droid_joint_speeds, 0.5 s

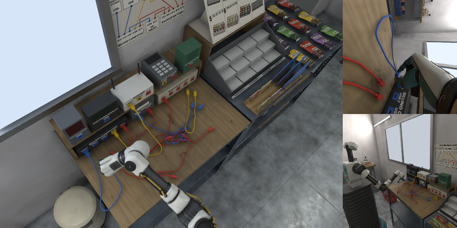R joints 30 19 89 55 -73 -100, 627 -256 879, 70 -4 -71, 6 100 0, 4, tips 15 33 124, 16 60 125, 7 45 63, -10 42 56, -22 42 51. Torso joints 332. Base. Camera 212 -91 1967, 25 -44 -86, -82 -57 5

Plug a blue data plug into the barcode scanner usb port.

[0.13, -0.02, 0.22, -0.17, -0.18, 0.33, 1.00, 0.000, 0.000, 0.000, 0.000, 0.000, 0.000, 0.000, 0.000, 0.000, 0.000, 0.000, 0.000, 0.000, 0.000, 0.000, 0.000, 0.000, 0.000, 0.000]
